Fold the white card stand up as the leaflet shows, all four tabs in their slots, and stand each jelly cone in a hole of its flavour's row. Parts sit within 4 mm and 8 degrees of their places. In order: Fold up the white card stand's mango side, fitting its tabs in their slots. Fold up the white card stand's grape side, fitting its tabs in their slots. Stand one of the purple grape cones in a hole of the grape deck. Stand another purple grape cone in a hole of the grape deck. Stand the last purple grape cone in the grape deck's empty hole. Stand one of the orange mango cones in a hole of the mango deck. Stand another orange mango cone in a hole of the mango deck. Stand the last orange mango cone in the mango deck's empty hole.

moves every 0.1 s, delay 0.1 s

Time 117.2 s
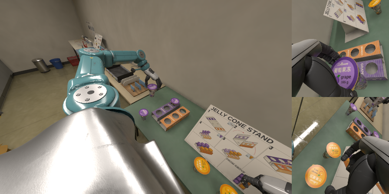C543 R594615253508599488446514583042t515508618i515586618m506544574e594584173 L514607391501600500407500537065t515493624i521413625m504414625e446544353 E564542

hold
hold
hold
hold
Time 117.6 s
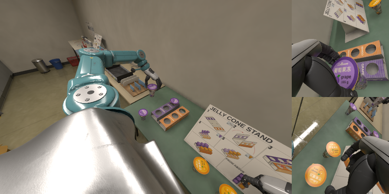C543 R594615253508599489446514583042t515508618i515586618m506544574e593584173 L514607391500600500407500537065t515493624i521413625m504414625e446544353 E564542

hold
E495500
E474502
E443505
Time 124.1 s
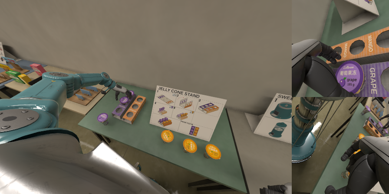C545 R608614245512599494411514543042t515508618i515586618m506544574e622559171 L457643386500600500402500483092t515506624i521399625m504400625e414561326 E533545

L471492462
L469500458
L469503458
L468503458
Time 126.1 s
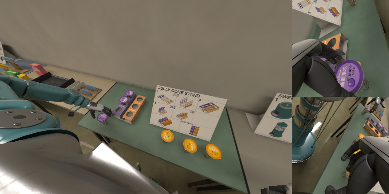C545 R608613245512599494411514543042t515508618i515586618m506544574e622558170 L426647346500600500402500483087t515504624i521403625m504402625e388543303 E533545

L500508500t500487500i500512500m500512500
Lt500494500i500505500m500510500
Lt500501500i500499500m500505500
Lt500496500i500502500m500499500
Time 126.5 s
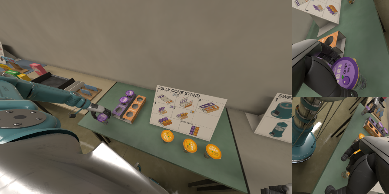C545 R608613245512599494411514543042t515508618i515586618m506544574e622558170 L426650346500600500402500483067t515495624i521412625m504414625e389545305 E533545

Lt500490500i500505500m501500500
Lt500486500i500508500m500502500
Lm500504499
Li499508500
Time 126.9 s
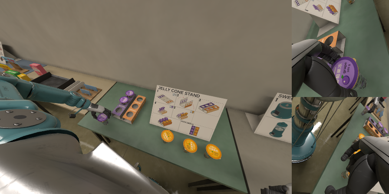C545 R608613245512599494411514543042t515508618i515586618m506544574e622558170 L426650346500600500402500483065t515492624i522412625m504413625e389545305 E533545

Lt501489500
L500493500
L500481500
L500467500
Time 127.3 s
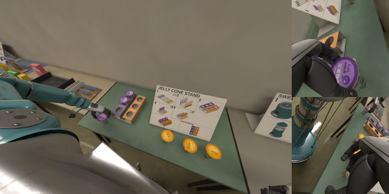C545 R608613245512599494411514543042t515508618i515586618m506544574e622558170 L426647346500600500401500483065t515493624i521412625m504414625e388543303 E533545

L500456500e488480479
L504451504e489482478
L511452510e494485486
L521463520
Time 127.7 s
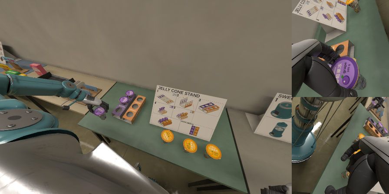C545 R608613245513599494411514543042t515508618i515586618m506544574e622558170 L428628348500600500401500483065t515493624i521412625m504414625e384536295 E533545

L532480531
L539494537
L538500537
L532501531500500500500
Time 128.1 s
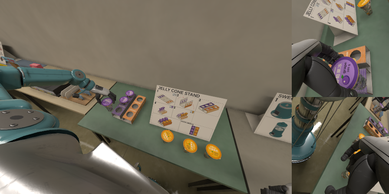C545 R608613245513599494411514543042t515508618i515586618m506544574e622558170 L440623360500600500401500483065t515493624i521412625m504414625e387539302 E533545

L524501522
L515500513
L507499506
hold
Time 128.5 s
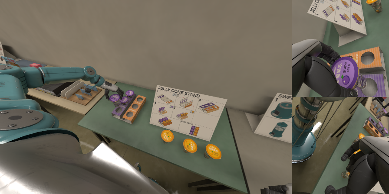C545 R608613245512599494411514543042t515508618i515586618m506544574e622558170 L449624368500600499401499483065t515493624i521412625m504414625e393546310 E533545

hold
hold
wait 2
L500501499
hold
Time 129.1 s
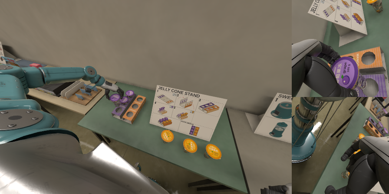C545 R608613245512599494411514543042t515508618i515586618m506544574e622558170 L449623368500600500401500483065t515493624i521412625m504414625e393547311 E533545

L500500500
hold
hold
L500509500
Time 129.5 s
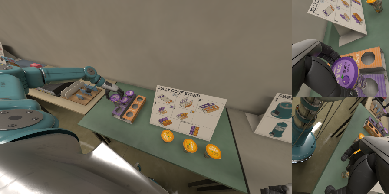C545 R608613245512599494411514543042t515508618i515586618m506544574e622558170 L449624368500600500401500483065t515493624i521412625m504414625e393547311 E533545

L499520500
L499531500
L499536501
L499536501
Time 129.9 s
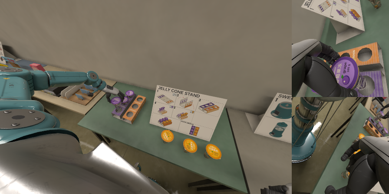C545 R608613245512599494411514543042t515508618i515586618m506544574e622558170 L449633368500600500401500483065t515493624i521412625m504414625e395549312 E533545

L500532500
L500524499
L500517500
L500514500
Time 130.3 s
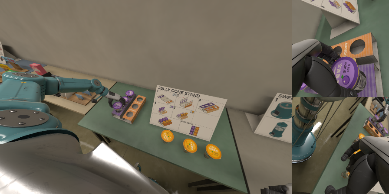C545 R608613245512599494411514543042t515508618i515586618m506544574e622558170 L449646368500600500401500483065t515493624i521412625m504414625e400557316 E533545

L500513500t500492500i500506500m500503500
Lt500497500i500502500m500501500
Lt500501500i500499500m500499500
L500500500t500501500i500498500m500498500
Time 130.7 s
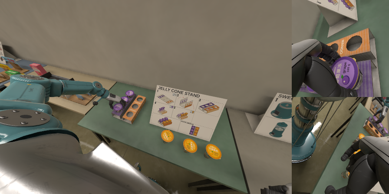C545 R608613245513599494411514543042t515508618i515586618m506544574e622558170 L449650368500600500401500483068t515495624i521411625m504412625e401559316 E533545

Lt500502500i500498500m500498500
Lt500502500i500498500m500497500
Lt500506500i500495500m500495500
Lt500510500i500491500m500491500
Lt500508500i500493500
hold
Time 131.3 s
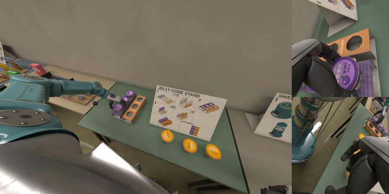C545 R608613245512599494411514543042t515508618i515586618m506544574e622558170 L449650368500600500401500483080t515501624i521405625m504407625e401559316 E533545

hold
hold
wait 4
L501488500t500502500i500498500m501497500
L503475498
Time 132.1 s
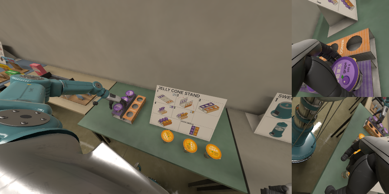C545 R608613245512599494411514543042t515508618i515586618m506544574e622558170 L449648368500600500401500483090t515506624i521401625m504402625e400558316 E533545

L513467493m500498500
L525468486
L538479480
L546492476
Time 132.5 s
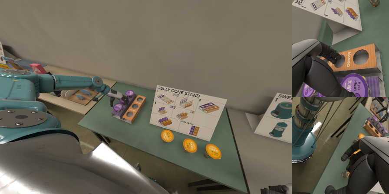C545 R608613245513599494411514543042t515508618i515586618m506544574e622558170 L458636363499600500401499483093t515507624i522399625m504400625e397552314 E533545

L551499474
L551501473e512506511
L551501473500500499500e515507513
L551500473
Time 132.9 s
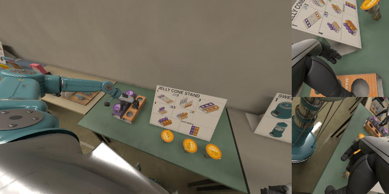C545 R608613245513599494411514543042t515508618i515586618m506544574e622558170 L480636352500600500401500483093t515507624i522399625m504400625e401554318 E533545

L550501473
L550501473
L550501474
L551501474500500500500
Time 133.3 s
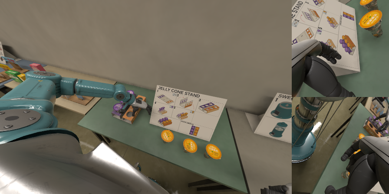C545 R608613245513599494411514543042t515508618i515586618m506544574e622558170 L501636341500600500401500483093t515507624i522399625m504400625e411561324 E533545

L551501473
L550501473e539521512
L550501473
L550501474
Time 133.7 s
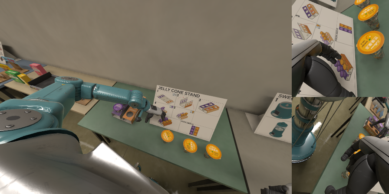C545 R608613245513599494411514543042t515508618i515586618m506544574e622558170 L519637331500600500401500483093t515507624i522399625m504400625e423568328 E533545

L550501474
L550501474
L551501473
L550501473e552513494
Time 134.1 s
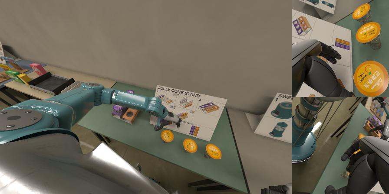C545 R608613245513599494411514543042t515508618i515586618m506544574e622558170 L543637318500600500401500483093t515507624i522399625m504400625e448579329 E533545

L550501473e552510492
L550501473e552509488
L550501473e551508484
L550500473e551505480
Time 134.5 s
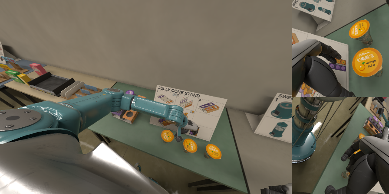C545 R608613245513599494411514543042t515508618i515586618m506544574e622558170 L564638307500600500401499483093t515507624i522399625m504400625e470583324 E533545

L550501473e550503477
L550501474e549500474
L547501475e546496473
L543501477e543488476
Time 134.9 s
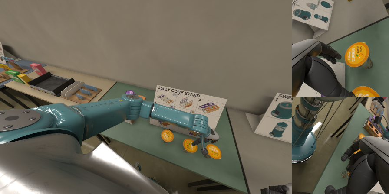C545 R608613245513599494411514543042t515508618i515586618m506544574e622558170 L585638296499600500401499483093t515507624i522399625m504400625e491583313 E533545

L533500482e533487480
L523500489e521492484
L511500494
hold
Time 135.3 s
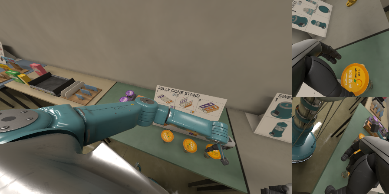C545 R608613245513599494411514543042t515508618i515586618m506544574e622558170 L595638291500600500401500483093t515507624i522399625m504400625e502579307 E533545

L500500500
hold
hold
L500508501
L500516501
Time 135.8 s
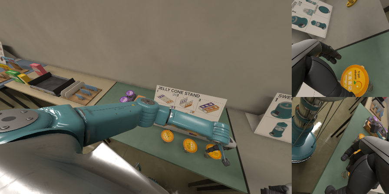C545 R608613245512599494411514543042t515508618i515586618m506544574e622558170 L595639291500600500401500483093t515507624i522399625m504400625e502580306 E533545

L501521501
L501521501t501496500i500504500m500503500
L500519501t501491500i500510500m500509500
L500515501t500488500i500513500m500512500
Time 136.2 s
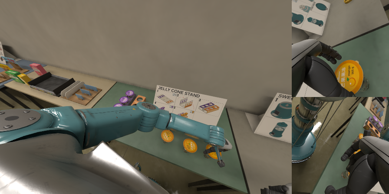C545 R608613245512599494411514543042t515508618i515586618m506544574e622558170 L595647291500600500401500483088t515504624i521402625m504402625e502582303 E533545

Lt500488500i500512500m500512500
L500503500t500498500i500502500m500501500
Lt500496500i500501500m500498500
Lt500492501i499504501m500499500
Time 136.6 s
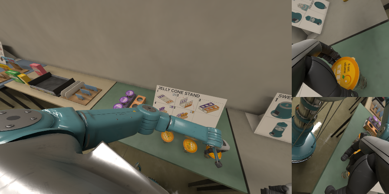C545 R608613245513599494411514543042t515508618i515586618m506544574e622558170 L595650291500600500401500483070t515496624i522412625m504411625e502584302 E533545

Lt500491501i499506501m500502500
Lt500490500i499509500m500505500
hold
Lm500503500
Lt501490500i500508500
L500493500m500501500
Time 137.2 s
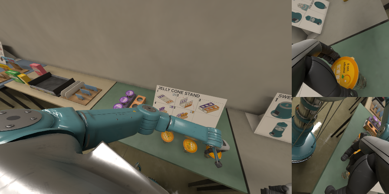C545 R608613245512599494411514543042t515508618i515586618m506544574e622558170 L595650291500600500401500483065t515494625i521413625m504413625e502584302 E533545

L500481500
L501467500
L500456500e499481518
L495451502
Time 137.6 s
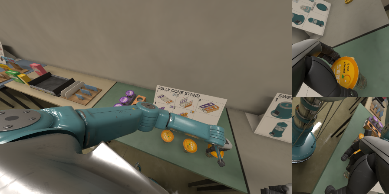C545 R608613245512599494411514543042t515508618i515586618m506544574e622558170 L595641291500600500401500483066t515494625i521413625m504413625e501579306 E533545

L487451504500499500500
L474462508500497500500e480483530
L459477512500496500500e468490533
L448491516499495501500e457499531
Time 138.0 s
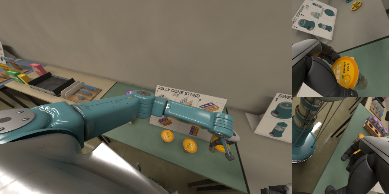C545 R608613245512599494411514543042t515508618i515586618m506544574e622558170 L588623294501600501402501481066t515494625i521413625m504413625e493573319 E533545

L444498517499495501500e452504526
L444501517500495501500e450504522
L444502517500494501500e449503519
L444501517500494501500e447501516
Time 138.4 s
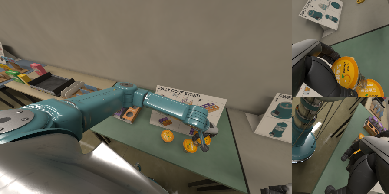C545 R608613245512599494411514543042t515508618i515586618m506544574e622558170 L565622300501600500404501474066t515494625i521413625m504413625e473575328 E533545

L444501517500495500500e445498512
L445501518500495500500e444496508
L446502520499494501500e443493505
L448501525499494501500e443489501
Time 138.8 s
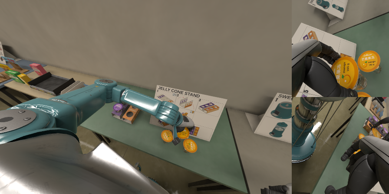C545 R608613245512599494411514543042t515508618i515586618m506544574e622558170 L542622308501600500406501466066t515494625i521413625m504413625e449573332 E533545

L450501529500494501500e443485498
L453500534500494501500
L456501538500494501500
L461500542500494500500
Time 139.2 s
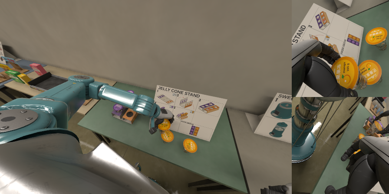C545 R608613245512599494411514543042t515508618i515586618m506544574e622558170 L524622319500600500409500459066t515494625i521413625m504413625e431568331 E533545

L466501545500494500500
L471500549500494500500
L475500552500495501500
L478500554500495501500
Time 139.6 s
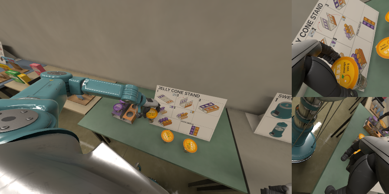C545 R608613245512599494411514543042t515508618i515586618m506544574e622558170 L508623340500600500413500450066t515494625i521413625m504413625e414559326 E533545

L481500555500494500500
L483500555501494500500e500492502
L483500555501494500500
L483500555501495500500
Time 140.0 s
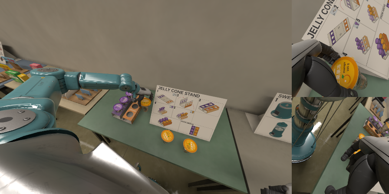C545 R608613245513599494411514543042t515508618i515586618m506544574e622558170 L500623363500600500417500444066t515494625i521413625m504413625e414556327 E533545

L483501555500495500500
L484500553500495500500
L485500550501495500500
L487500542501496500500
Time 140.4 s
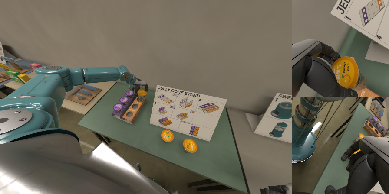C545 R608613245513599494411514543042t515508618i515586618m506544574e622558170 L493623386500600499422500438066t515494625i521413625m504413625e419557329 E533545

L491500531501497500500
L494500519501498500500
hold
hold
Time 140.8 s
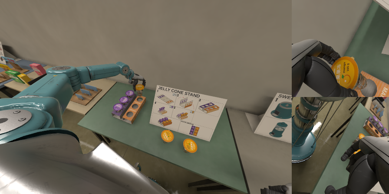C545 R608613245513599494411514543042t515508618i515586618m506544574e622558170 L489624397500600500424500435066t515494625i521413625m504413625e423559331 E533545

hold
L500510500
L500521500
L500531500499500501500
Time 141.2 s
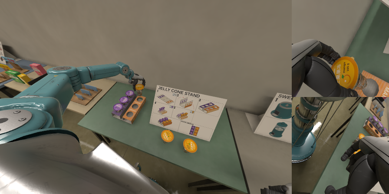C545 R608613245513599494411514543042t515508618i515586618m506544574e622558170 L489625397500600501424501435066t515494625i521413625m504413625e423559331 E533545

L500535500e512513501
L500536499e512514500
L500532499e511514499
L500524500
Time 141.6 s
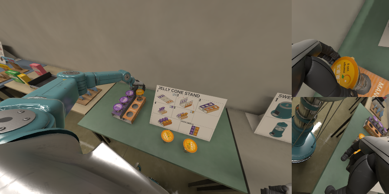C545 R608613245512599494411514543042t515508618i515586618m506544574e622558170 L489639397500600499424499435066t515494625i521413625m504413625e428565331 E533545

L499518500
L500514500
L500513500t501493500i500505500
L500508500t500497500i500502500m500501500
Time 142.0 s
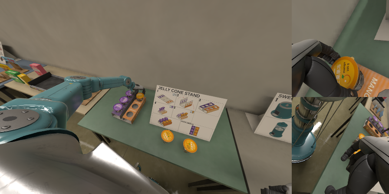C545 R608613245513599494411514543042t515508618i515586618m506544574e622558170 L489648397500600500424500435066t515494625i521413625m504413625e432570330 E533545

Lt500501500i500499500m500499500
Lt500502500i500499500m500498500
Lt500502500i500498500m500497500
Lt500502500i500498500m500497500
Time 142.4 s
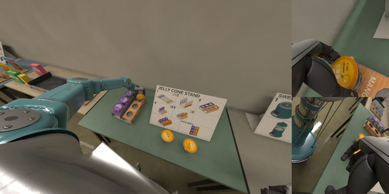C545 R608613245513599494411514543042t515508618i515586618m506544574e622558170 L489650397500600500424500435069t515495625i522412625m504412625e433571330 E533545

Lt500506500i500494500m500494500
Lt500509500i500491500m500491500
Lt500507500
hold
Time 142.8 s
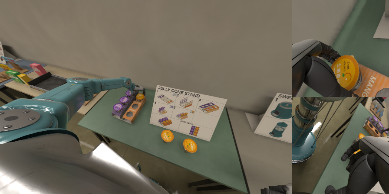C545 R608613245512599494411514543042t515508618i515586618m506544574e622558170 L489650397500600500424500435085t515503625i522403626m504404625e433571330 E533545

Li499500500
hold
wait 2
L500487500t500502500i500498500m500498500
L500474498
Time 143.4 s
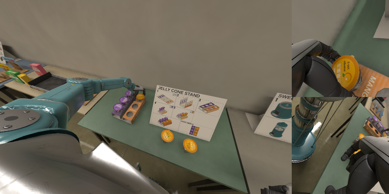C545 R608613245512599494411514543042t515508618i515586618m506544574e622558170 L489648397500600500424500435089t515505625i521401625m504401625e432570330 E533545

L498464488500501500500
L495464475500503500500
L492475460500505500500
L492489448499507500500
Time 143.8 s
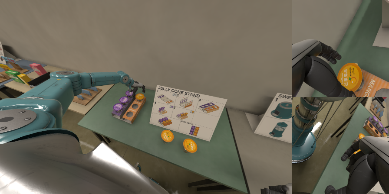C545 R608613245512599494411514543042t515508618i515586618m506544574e622558170 L487635388499600501422500438092t515507624i521400625m504400625e418561328 E533545

L496498443499508500500
L503500442499508500500
L515501444499509500500
L525500448499510500500e499500499
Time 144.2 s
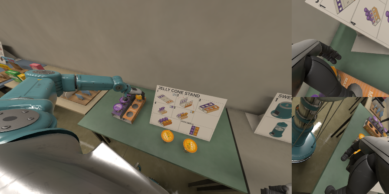C545 R608613245512599494411514543042t515508618i515586618m506544574e622558170 L489634364499600500415500447092t515507624i521400625m504400625e408558323 E533545

L534500453499510500500e509505505
L539500457500509499500e516510508
L541501457499509500500
L541500458499509500500
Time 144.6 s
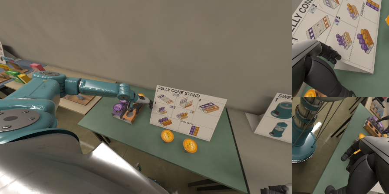C545 R608613245512599494411514543042t515508618i515586618m506544574e622558170 L504634345499600500409500459092t515507624i521400625m504400625e414562325 E533545

L541500458500509500500
L540500458500509500500
L540500458500509500500
L540501459500509500500e538517507
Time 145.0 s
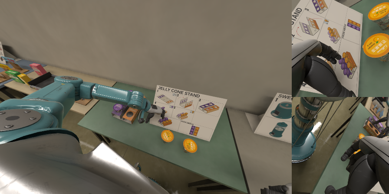C545 R608613245513599494411514543042t515508618i515586618m506544574e622558170 L521634328499600500404499471092t515507624i521400625m504400625e427570329 E533545

L539501461500509499500e539515505
L535503465500508499500
L523510476499505500500
L511515487499503500500
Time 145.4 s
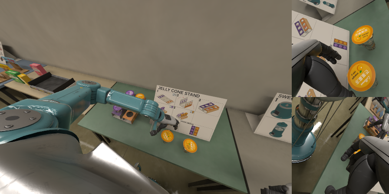C545 R608613245513599494411514543042t515508618i515586618m506544574e622558170 L535636314500600500402500482092t515507625i521400625m504400625e441576330 E533545

L503511496
L501505499
L500501500
hold
